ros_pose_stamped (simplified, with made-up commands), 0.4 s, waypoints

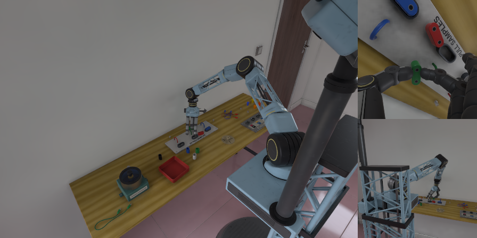R 795 -115 46, -15 15 -98, -66 72 21, 12, tips 0 -20 158, 30 97 175, 0 15 160, -30 98 176. Base. Camera -171 717 1051, 65 -48 -59, -62 -79 -5
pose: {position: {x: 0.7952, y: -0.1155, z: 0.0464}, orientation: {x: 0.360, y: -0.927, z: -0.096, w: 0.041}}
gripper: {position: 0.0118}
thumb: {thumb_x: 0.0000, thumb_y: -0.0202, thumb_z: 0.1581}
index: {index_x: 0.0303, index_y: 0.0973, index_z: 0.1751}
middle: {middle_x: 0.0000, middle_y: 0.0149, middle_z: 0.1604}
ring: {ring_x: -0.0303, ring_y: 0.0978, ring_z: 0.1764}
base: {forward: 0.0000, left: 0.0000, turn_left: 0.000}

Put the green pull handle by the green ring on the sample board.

pose: {position: {x: 0.7812, y: -0.1049, z: 0.0638}, orientation: {x: 0.132, y: -0.989, z: -0.065, w: 0.029}}
gripper: {position: 0.0000}
thumb: {thumb_x: 0.0000, thumb_y: -0.0131, thumb_z: 0.1542}
index: {index_x: 0.0303, index_y: 0.0954, index_z: 0.1760}
middle: {middle_x: 0.0000, middle_y: 0.0032, middle_z: 0.1542}
ring: {ring_x: -0.0303, ring_y: 0.1081, ring_z: 0.1701}
